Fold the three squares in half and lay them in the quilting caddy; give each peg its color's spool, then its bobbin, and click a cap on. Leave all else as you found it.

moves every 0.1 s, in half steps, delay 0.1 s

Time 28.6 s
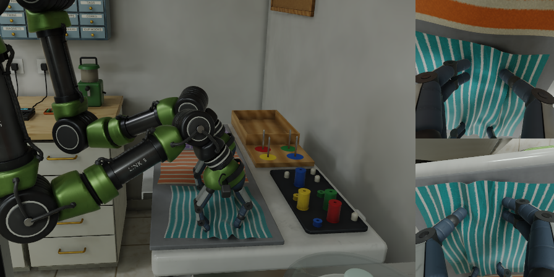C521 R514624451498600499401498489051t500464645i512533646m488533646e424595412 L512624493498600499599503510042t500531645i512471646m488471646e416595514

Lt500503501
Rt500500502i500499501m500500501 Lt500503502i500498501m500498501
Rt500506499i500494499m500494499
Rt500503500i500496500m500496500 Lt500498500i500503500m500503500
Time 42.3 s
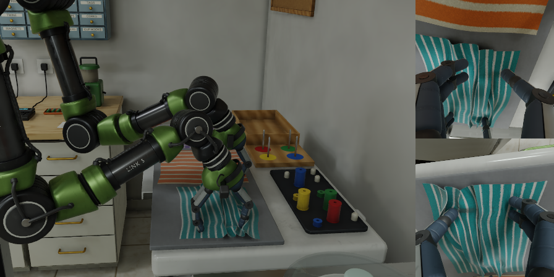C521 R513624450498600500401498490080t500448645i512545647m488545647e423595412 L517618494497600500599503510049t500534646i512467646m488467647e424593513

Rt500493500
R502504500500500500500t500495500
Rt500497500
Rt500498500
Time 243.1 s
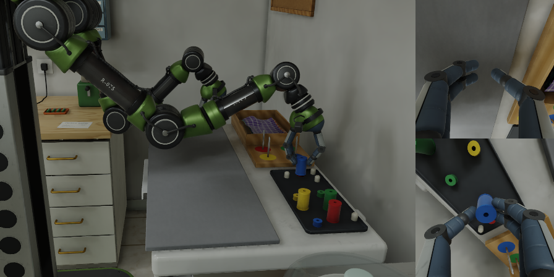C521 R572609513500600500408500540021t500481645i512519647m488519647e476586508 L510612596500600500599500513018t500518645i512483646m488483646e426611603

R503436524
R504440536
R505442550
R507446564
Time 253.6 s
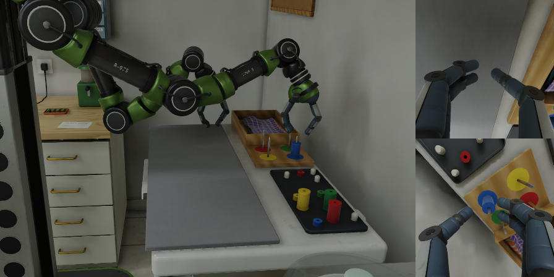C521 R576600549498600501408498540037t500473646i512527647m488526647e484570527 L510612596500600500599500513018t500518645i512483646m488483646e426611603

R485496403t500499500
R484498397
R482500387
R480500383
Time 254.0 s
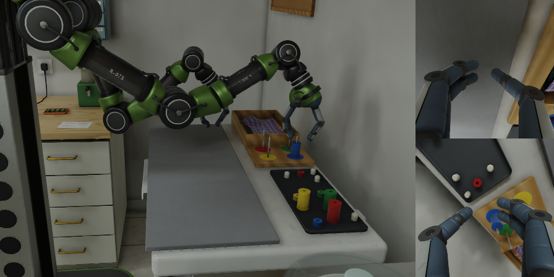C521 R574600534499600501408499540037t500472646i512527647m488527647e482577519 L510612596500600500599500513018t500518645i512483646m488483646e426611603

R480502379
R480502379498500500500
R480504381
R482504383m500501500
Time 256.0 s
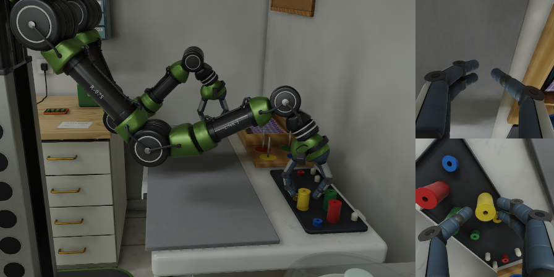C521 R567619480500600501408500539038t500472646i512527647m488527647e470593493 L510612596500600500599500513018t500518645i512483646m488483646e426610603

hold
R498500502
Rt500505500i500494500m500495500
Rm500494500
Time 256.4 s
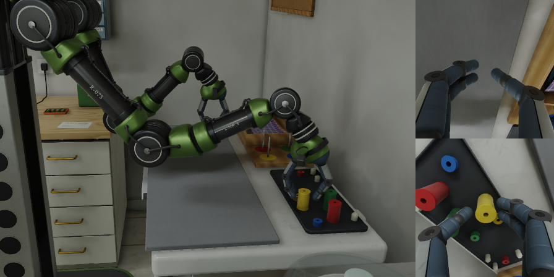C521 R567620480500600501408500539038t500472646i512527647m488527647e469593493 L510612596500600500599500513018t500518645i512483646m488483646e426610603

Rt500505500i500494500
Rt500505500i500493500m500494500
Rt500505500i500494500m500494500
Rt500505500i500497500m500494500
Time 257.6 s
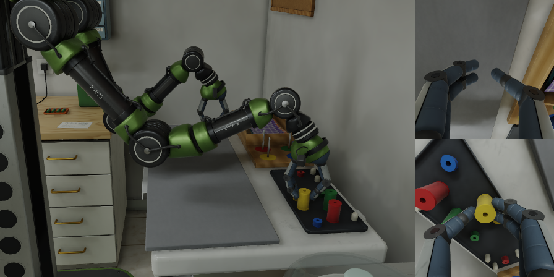C521 R567620480500600501408500539022t500479646i512518647m488518646e469593493 L510612596500600500599500513018t500518645i512483646m488483646e426610603

R498476500t500508497
R498462500i500492497
R498452502m500494498
R498440508
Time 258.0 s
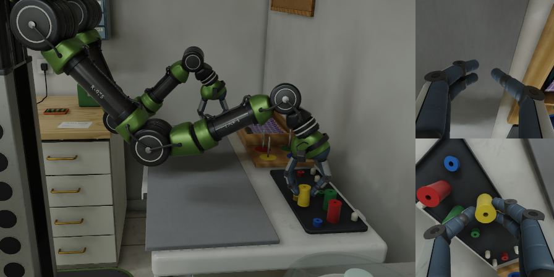C521 R567616480500600501408500539021t500480645i512519647m488518647e470593493 L510612596500600500599500513018t500518645i512483646m488483646e426610603

R495432514
R493430526
R492432540t500509497
R489436559
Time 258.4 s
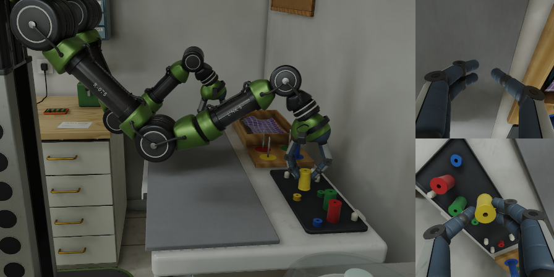C521 R566604484500600501408500539021t500480645i512518647m488517647e474589494 L510612596500600500599500513018t500518645i512483646m488483646e426610603

R486442575i500491497
R485450589
R483462595
R483472599
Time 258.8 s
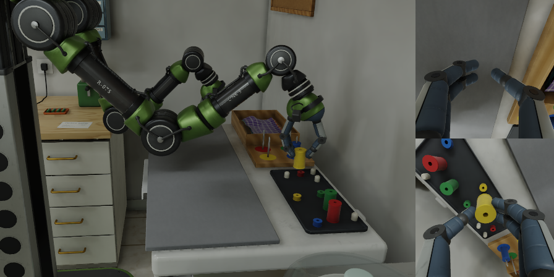C521 R565596495500600501408500539021t500480645i512519647m488517647e475588499 L510612596500600500599500513018t500518645i512483646m488483646e426610603

R481476601
R480480603
R480482607500500502500
R482486607
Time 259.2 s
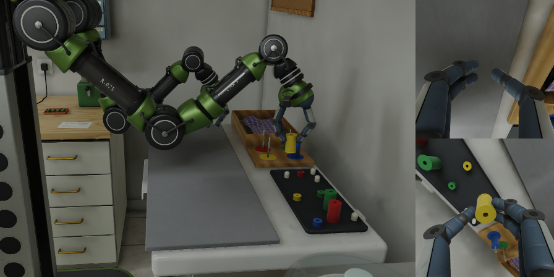C521 R562593512500600500408500539021t500480645i512519647m488517647e476587507 L510612596500600500599500513018t500518645i512483646m488483646e426610603

R482488607
R482492603
R481494599
R481498595
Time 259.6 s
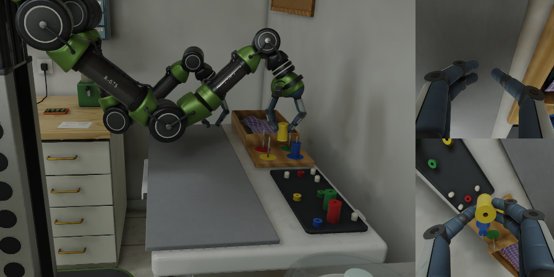C521 R559591530499600500408499539021t500480645i512519647m488517647e475585516 L510612596500600500599500513018t500518645i512483646m488483646e426610603

R483500591
R485502585
R486504577
R486508565
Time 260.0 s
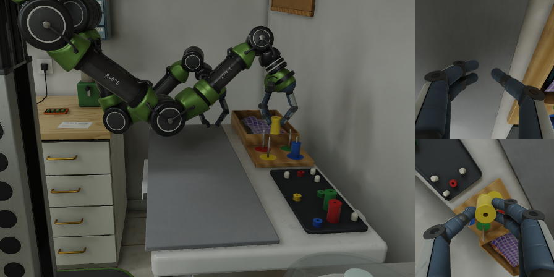C521 R556591545499600500408499539021t500480645i512519647m488517647e474584524 L510612596500600500599500513018t500518645i512483646m488483646e426611603

R489512551
R492516538
R495522526
R495522514
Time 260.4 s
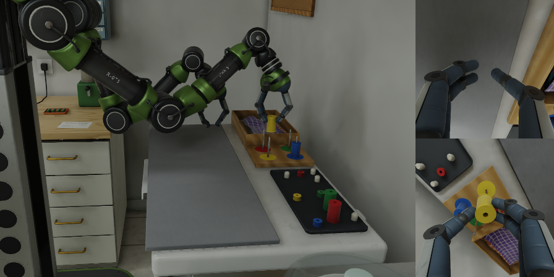C521 R555593554499600500408499539021t500480645i512519647m488517647e473583528 L510612596500600500599500513018t500518645i512483646m488483646e426611603

R496520506
R498514502
R498508500
hold
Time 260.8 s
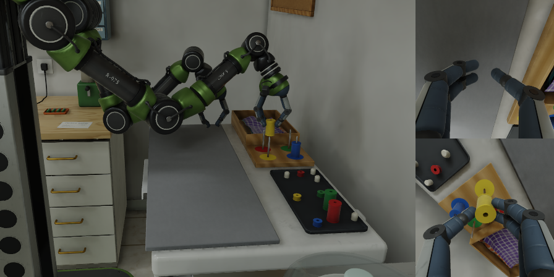C521 R555597555499600500408499539021t500480645i512519647m488517647e472584529 L510612596500600500599500513018t500518645i512483646m488483646e426611603

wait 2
R498500498500502500500
R496502496500502502500
hold
R496502496502500502500
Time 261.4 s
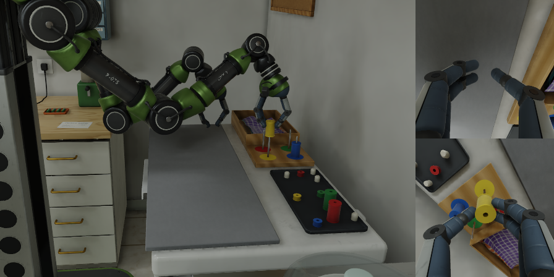C521 R555598555499600500408499540021t500480645i512519647m488517647e471584529 L510612596500600500599500513018t500518645i512483646m488483646e426611603

R498502498
R498504498
R498506498
R498508498
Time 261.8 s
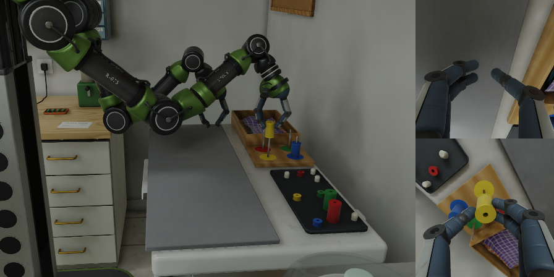C521 R555598555498600501408498539021t500480645i512519647m488517647e471585528 L510612596500600500599500513018t500518645i512483646m488483646e426611603

R498508500
R498510500
R498512500
R498514498m500493498
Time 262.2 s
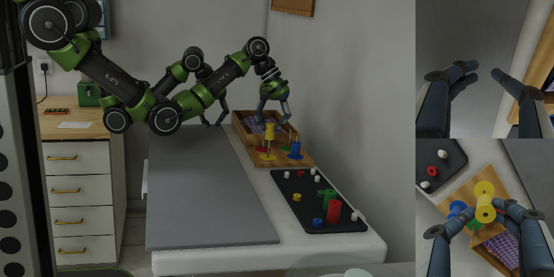C521 R555600555498600501408498539021t500480645i512519647m488517647e471585528 L510612596500600500599500513018t500518645i512483646m488483646e426610603

R498516498
R498520498
R498526500
R498530500
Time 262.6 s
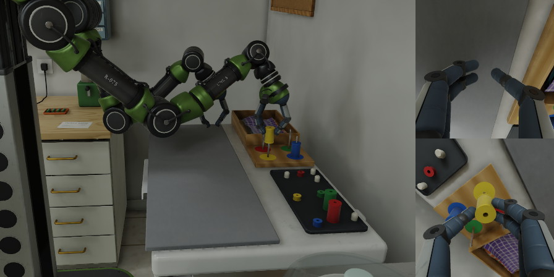C521 R555603554498600501408498539021t500480645i512519647m488517647e470586527 L510612596500600500599500513018t500518645i512483646m488483646e426610603

R498536500
R498538500
R498540498
R496538498
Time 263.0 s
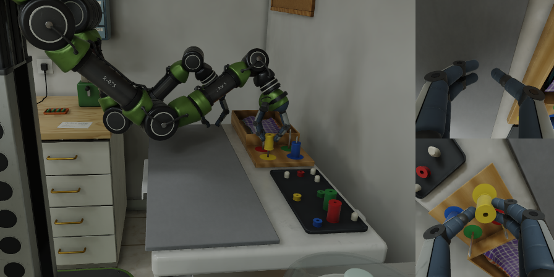C521 R555609555498600501408498539021t500480645i512519647m488517647e468588527 L510612596500600500599500513018t500518645i512483646m488483646e426610603

R498532498
R498526500
R498516500
hold
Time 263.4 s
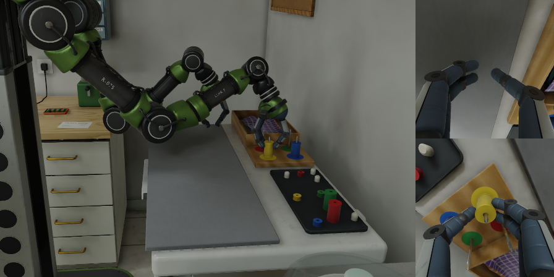C521 R555615554498600501408498540021t500480645i512519647m488517647e467590526 L510612596500600500599500513018t500518645i512483646m488483646e426610603

hold
hold
Rt500506498i500493498m500495498
Rt500502499i500498499m500498499
Rt500499500i500501500m500501500
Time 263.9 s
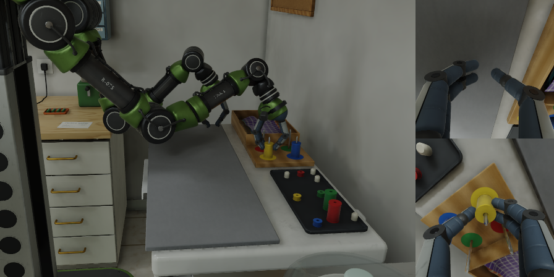C521 R555616555498600501408498539022t500479645i512519647m488517647e466590526 L510612596500600500599500513018t500518645i512483646m488483646e426610603

Rt500498500i500502500m500502500
Rt500497500i500503500m500503500
Rt500498500
hold
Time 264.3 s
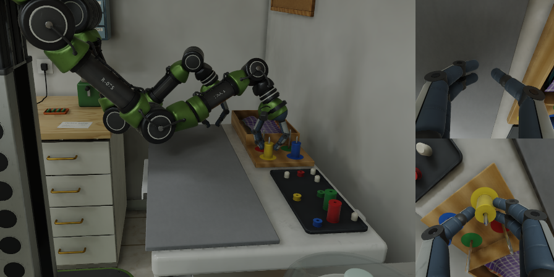C521 R555616555498600501408498539028t500476645i512521647m488520647e466590526 L510612596500600500599500513018t500518645i512483646m488483646e426610603

Rt500501500i500502500m500502500
Rt500498500i500504500m500505500
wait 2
Ri500501499
Rt500497500i500502499m500502500
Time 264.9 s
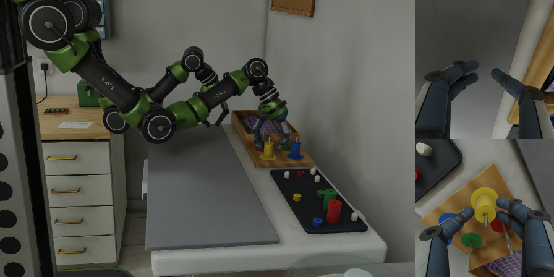C521 R555616555498600501408498539035t500474645i512526647m488526647e466590526 L510612596500600500599500513018t500518645i512483646m488483646e426610603

hold
Rt500498500
hold
R498496498
R498488498
R498478500
R498464500
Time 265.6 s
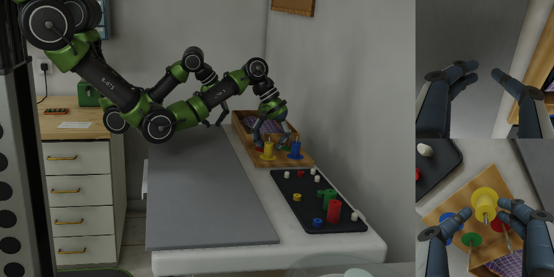C521 R555615554498600501408498539038t500472645i512527646m488527647e467590526 L510612596500600500599500513018t500518645i512483646m488483646e426611603

R498454500
R498448500
R498446500
R498452500
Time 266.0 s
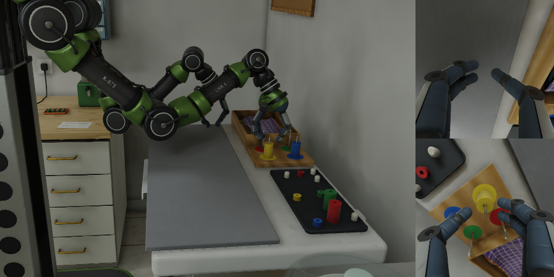C521 R555608555498600501408498539038t500472645i512527646m488527647e468588527 L510612596500600500599500513018t500518645i512483646m488483646e426610603

R498460498
R498474498
hold
hold
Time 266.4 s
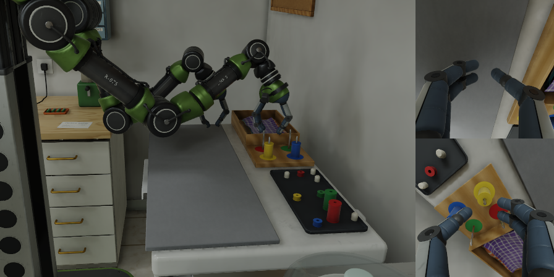C521 R555602554498600501408498539038t500472645i512527646m488527647e470586528 L510612596500600500599500513018t500518645i512483646m488483646e426610603

R498498500
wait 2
R501496488
R505494476
R512492461
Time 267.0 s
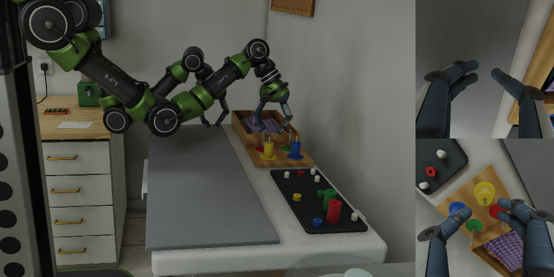C521 R555601554498600501408498539038t500472645i512527646m488527647e471586528 L510612596500600500599500513018t500518645i512483646m488483646e426611603

R517490449
R521490437
R526492427
R528496419
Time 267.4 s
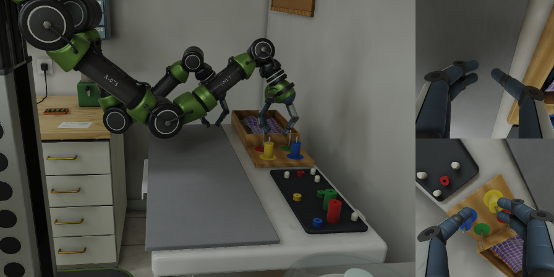C521 R558600545498600501408498539038t500472645i512527646m488527647e472586524 L510612596500600500599500513018t500518645i512483646m488483646e426610603

R531498412498500498500
R533498404
R536498398
R538500394
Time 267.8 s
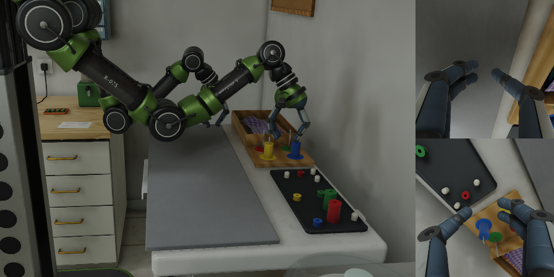C521 R564600531499600501408498539038t500472645i512527646m488527647e475585518 L510612596500600500599500513018t500518645i512483646m488483646e426611603

R538500394
R538500392
R538502392
R538502394
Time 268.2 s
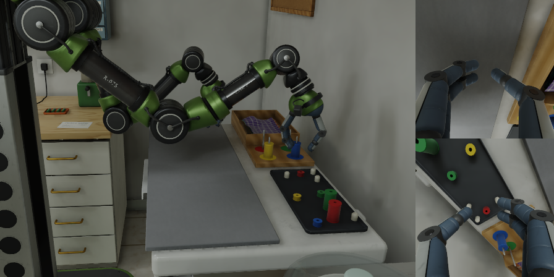C521 R571600513499600501408498539038t500472645i512527646m488527647e478584509 L510612596500600500599500513018t500518645i512483646m488483646e426611603

R536504398498500498500
R535506402
R533510406
R531518412
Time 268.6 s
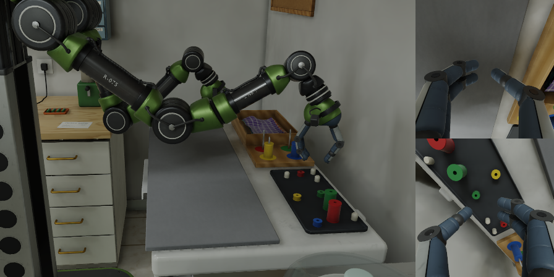C521 R577601496499600500408499539038t500472645i512527646m488527647e482580501 L510612596500600500599500513018t500518645i512483646m488483646e426611603

R528528421500500498500
R519536439
R514538457
R507540474
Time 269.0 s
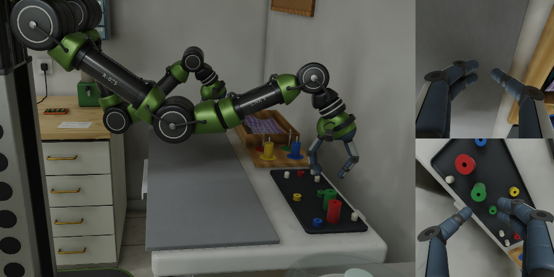C521 R582606483499600500408499539038t500472645i512527646m488527647e484578494 L510612596500600500599500513018t500518645i512483646m488483646e426611603

R503542484
R500540494
R498534498
R498528500
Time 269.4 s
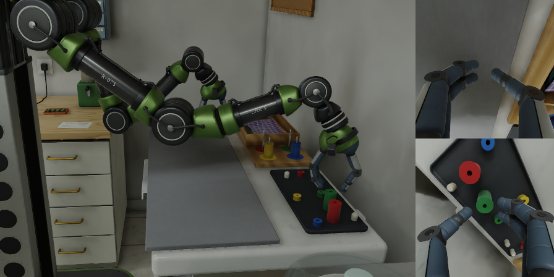C521 R583614480499600500408499539038t500472645i512527646m488527647e483579493 L510612596500600500599500513018t500518645i512483646m488483646e426611603

R498524502
R498520502
R496516502
R496510502
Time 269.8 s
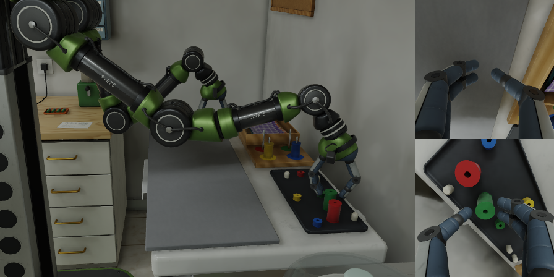C521 R583618480499600500408499539038t500472645i512527646m488527647e483579493 L510612596500600500599500513018t500518645i512483646m488483646e426611603

R498506500
hold
hold
hold
